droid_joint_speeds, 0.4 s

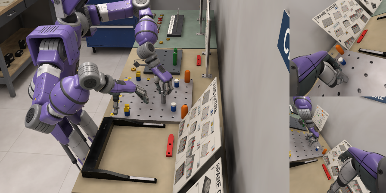R joints 20 59 36 114 90 -91 -20, 388 -383 243, 14 10 -98, 81 56 17, 96, tips 15 -12 123, 21 106 124, 4 106 125, -13 107 122. L joints 115 24 -120 110 46 -49 81, 472 -18 66, 0 0 -100, -88 47 0, 15, tips 17 -30 124, 24 -60 125, 5 -60 125, -10 -43 56. Torso joints 494. Base. Camera 626 -1335 924, -15 82 -55, 99 15 -6

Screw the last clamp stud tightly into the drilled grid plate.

[-0.01, -0.01, 0.00, 0.00, -0.01, 0.00, 0.00, 0.00, 0.000, 0.000, 0.000, 0.000, 0.000, 0.000, 0.000, 0.000, 0.000, 0.000, 0.000, 0.000, 0.37, -0.13, -0.56, -0.29, 1.09, 1.21, -1.69, 1.00, 0.000, 0.000, 0.000, 0.000, 0.000, 0.000, 0.000, 0.000, 0.000, 0.000, 0.000, 0.000, 0.003, 0.000, 0.000, 0.000]
